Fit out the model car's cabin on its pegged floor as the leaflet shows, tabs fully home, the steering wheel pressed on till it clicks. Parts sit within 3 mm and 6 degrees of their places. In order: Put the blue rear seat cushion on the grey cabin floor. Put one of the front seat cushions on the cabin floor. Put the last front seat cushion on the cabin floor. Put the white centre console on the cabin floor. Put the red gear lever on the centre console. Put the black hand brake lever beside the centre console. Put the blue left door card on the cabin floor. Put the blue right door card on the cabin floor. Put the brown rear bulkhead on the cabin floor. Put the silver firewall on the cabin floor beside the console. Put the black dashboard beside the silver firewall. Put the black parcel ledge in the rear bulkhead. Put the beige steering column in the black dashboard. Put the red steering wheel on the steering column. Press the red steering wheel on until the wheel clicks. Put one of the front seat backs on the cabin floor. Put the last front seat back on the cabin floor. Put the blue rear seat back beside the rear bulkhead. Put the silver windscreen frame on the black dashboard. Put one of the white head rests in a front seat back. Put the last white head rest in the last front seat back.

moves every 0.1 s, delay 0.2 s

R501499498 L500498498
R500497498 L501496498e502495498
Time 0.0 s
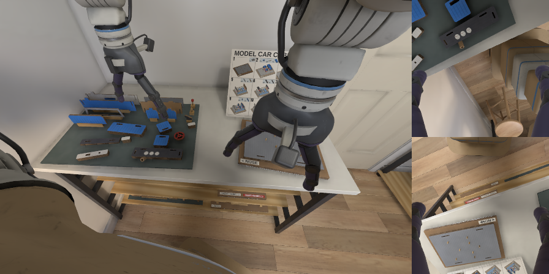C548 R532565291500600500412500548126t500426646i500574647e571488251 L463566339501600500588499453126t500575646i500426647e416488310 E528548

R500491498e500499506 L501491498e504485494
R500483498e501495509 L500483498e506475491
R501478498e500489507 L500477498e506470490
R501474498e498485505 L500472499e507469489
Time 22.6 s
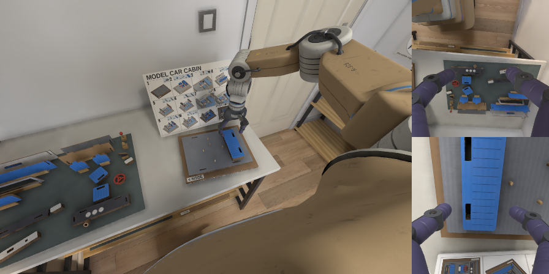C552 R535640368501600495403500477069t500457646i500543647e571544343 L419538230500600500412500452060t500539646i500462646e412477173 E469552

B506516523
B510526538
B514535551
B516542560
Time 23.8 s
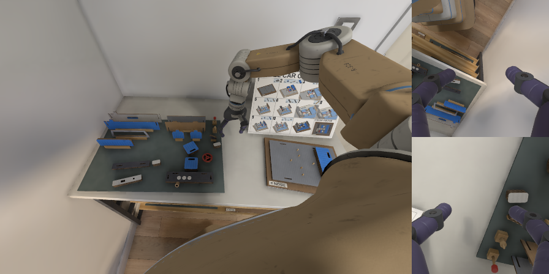C552 R535640368502600495403500477069t500457646i500543647e576544342 L420538230500600500412500452060t500539646i500462646e415477174 E469552

B503508512
hold
R503499500
hold
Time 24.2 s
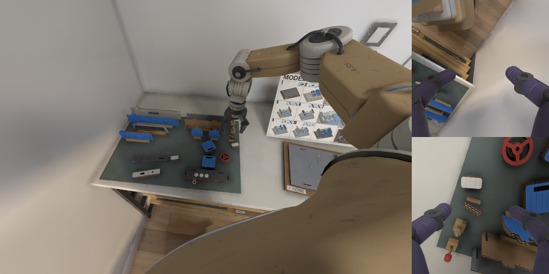C552 R536640368501600495403500477069t500457646i500543647e572544343 L420538230500600500412500452060t500539646i500462646e414477173 E469552

hold
hold
hold
hold
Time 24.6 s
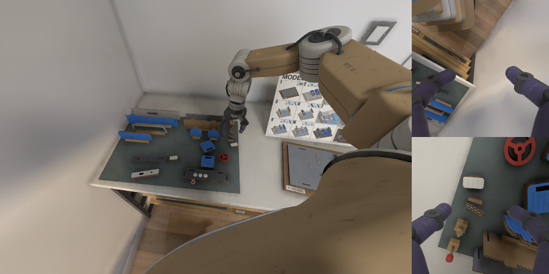C552 R535640368501600495403500477069t500457646i500543647e571544343 L419538230500600500412500452060t500539646i500462646e412477173 E469552

hold
hold
R492500497501498500500t500498500i500501500
R481502494501496500500
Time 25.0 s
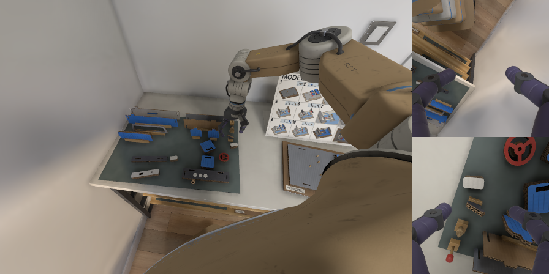C552 R535640368501600495403500477069t500457646i500543647e571544343 L419538230500600500412500452060t500539646i500462646e412477173 E469552

R468504491502493501500
R460505490503491501500i500501500
R458506488502491501500
R460507489502491501500
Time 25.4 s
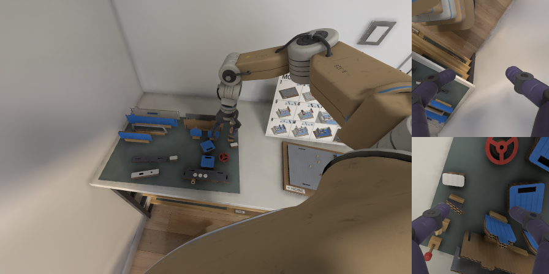C552 R525642366501600497405500469071t500455646i500543647e565545343 L419538230500600500412500452060t500539646i500462646e412477173 E469552

R470511492502493501500
R481516494502495501500
R492514497
R498510498
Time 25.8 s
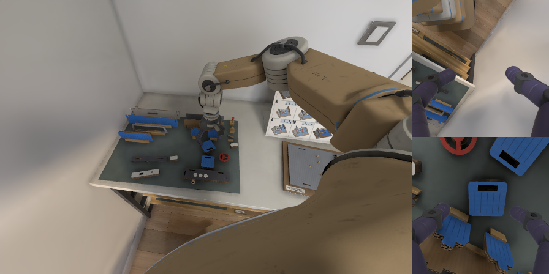C552 R510647362500600499409500458072t500455646i500544647e552549342 L420538230500600500412500452060t500539646i500462646e413477173 E469552

R501505499
R501501499500500500500
hold
hold
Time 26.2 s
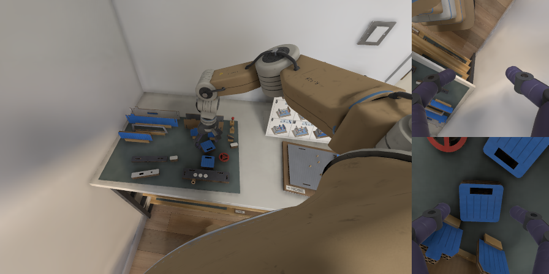C552 R508651362500600500410500457072t500455646i500544647e548552341 L420538230500600500412500452060t500539646i500462646e413477173 E469552

R500506499
R500513499
R501513499
R501510499
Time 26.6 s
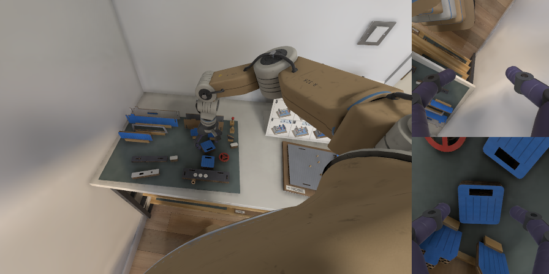C552 R508654362500600500410500457072t500455646i500544647e548553340 L420538230500600500412500452060t500539646i500462646e413477173 E469552

R501505499
hold
R501499499
hold
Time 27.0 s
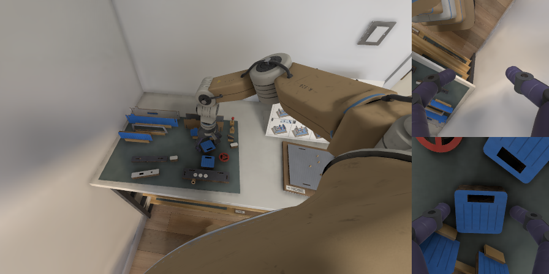C552 R508657362500600500410500457072t500455646i500544647e546556339 L420538230500600500412500452060t500539646i500462646e413477173 E469552

Rt500505500i500495500
hold
Rt500505500i500495500
Rt500505500i500495500
Rt500505500i500495500
Rt500505500i500495500
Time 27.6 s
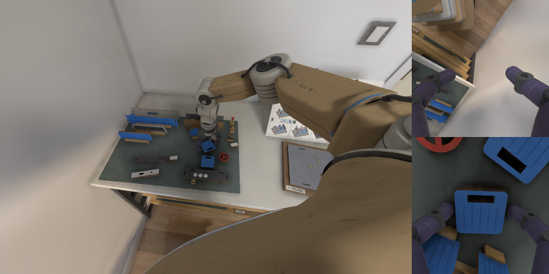C552 R508658362500600500410500457063t500460646i500540647e546556339 L420538230500600500412500452060t500539646i500462646e413477173 E469552

Rt500505500i500495500
Rt500505500i500495500
Rt500503499i500495499
Rt500506498i500490498
R501497499i500489498
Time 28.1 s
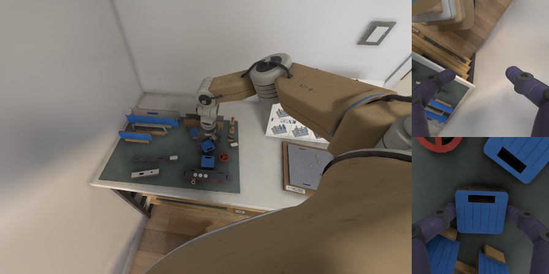C552 R508658362500600500410500457053t500466646i500535647e546556339 L420538230500600500412500452060t500539646i500462646e413477173 E469552

R501489499t500507499i500489498
R501478499
R501465499e508475506
R501457499
R501459499
